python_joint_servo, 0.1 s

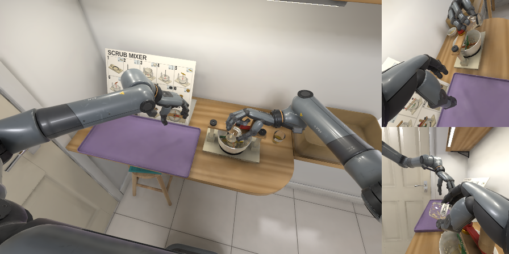R joints 43 36 -42 59 138 -78 -59, 538 -63 173, -49 63 -59, 38 77 51, 39, tips 16 18 124, 26 73 125, 6 74 124, -13 42 57. L joints 34 63 -50 111 64 -48 4, 561 166 170, -2 0 -100, -68 73 1, 62, tips 16 -7 123, 27 -86 125, 6 -86 125, -13 -40 66. Torso joints 810. Base. Head 11 53. Camera 123 15 717, 59 12 -80, 20 -98 0
right.servo_j([0.758, 0.625, -0.741, 1.021, 2.404, -1.361, -1.029])
right.gripper.move(0.039)
right.move_thumb(0.016, 0.018, 0.124)
right.move_index(0.026, 0.073, 0.125)
right.move_middle(0.006, 0.074, 0.124)
right.move_ring(-0.013, 0.042, 0.057)
left.servo_j([0.594, 1.100, -0.868, 1.946, 1.122, -0.834, 0.066])
left.gripper.move(0.062)
left.move_thumb(0.016, -0.007, 0.123)
left.move_index(0.027, -0.086, 0.125)
left.move_middle(0.006, -0.086, 0.125)
left.move_ring(-0.013, -0.040, 0.066)
torso.move(0.810)
base.move(0.000, 0.000, 0.000)
head.move(0.200, 0.920)

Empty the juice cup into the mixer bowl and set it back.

right.servo_j([0.771, 0.605, -0.734, 0.974, 2.416, -1.394, -1.001])
right.gripper.move(0.024)
right.move_thumb(0.017, 0.032, 0.122)
right.move_index(0.025, 0.066, 0.124)
right.move_middle(0.006, 0.067, 0.122)
left.move_ring(-0.013, -0.041, 0.066)
head.move(0.197, 0.919)
